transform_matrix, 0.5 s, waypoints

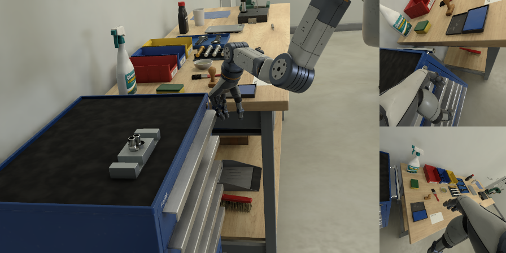R 483 31 434, 0 0 -100, 100 0 0, 96, tips 15 -12 123, 21 106 124, 4 106 125, -13 107 122, -28 104 102. L 438 242 76, -23 -3 -97, -97 -8 23, 59, tips 15 -10 124, 24 -83 126, 6 -85 126, -10 -40 66, -21 -39 60. Camera -626 1042 625, 79 -47 -40, -55 -83 -10
right matrix: 0.002 1.000 0.000 0.483 1.000 -0.002 0.001 0.031 0.001 0.000 -1.000 0.434; gripper: 0.096; thumb: 0.015 -0.012 0.123; index: 0.021 0.106 0.124; middle: 0.004 0.106 0.125; ring: -0.013 0.107 0.122; little: -0.028 0.104 0.102
left matrix: 0.086 -0.970 -0.228 0.438 -0.996 -0.080 -0.033 0.242 0.014 0.230 -0.973 0.076; gripper: 0.059; thumb: 0.015 -0.010 0.124; index: 0.024 -0.083 0.126; middle: 0.006 -0.085 0.126; ring: -0.010 -0.040 0.066; little: -0.021 -0.039 0.060

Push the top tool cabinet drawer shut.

right matrix: 0.002 1.000 0.000 0.483 1.000 -0.002 0.001 0.032 0.001 0.000 -1.000 0.434
left matrix: 0.088 -0.970 -0.227 0.430 -0.996 -0.082 -0.033 0.233 0.014 0.229 -0.973 0.084; gripper: 0.058; middle: 0.006 -0.083 0.125; ring: -0.010 -0.040 0.065; little: -0.021 -0.039 0.059
